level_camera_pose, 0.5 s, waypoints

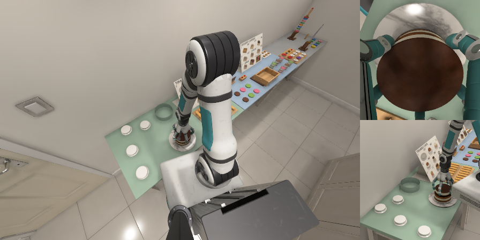R 19 792 392, 0 100 0, -36 0 93, 118, tips 0 -68 147, 65 -21 147, 39 53 147, -40 55 147, -63 -21 147. Base. Camera 888, 0 84 54, 100 0 0
R505698348500600500464500593118t500500500i500500500m500500500r500500500l500500500 B500500500

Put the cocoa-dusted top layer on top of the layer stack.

R505702348500600500464500593104t500509500i485505500m491489499r509488500l514504500
